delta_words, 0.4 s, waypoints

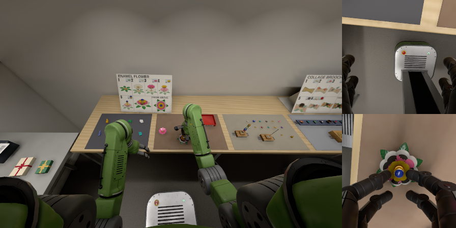R 106 692 373, 0 100 0, -27 0 96, 20, tips 19 -18 147, 18 18 147, -18 18 146, -18 -18 146. L -201 633 223, 0 100 0, 100 0 6, 126, tips 18 74 147, 18 -74 147, -18 -74 147, -18 74 147. Base. Camera 736, 0 78 63, 100 0 0

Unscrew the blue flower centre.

R left 1 down 1 near 13 cw 40 close 1t500500500i500500500m500500500r500500500 L right 0 tipaway 0 B500500500
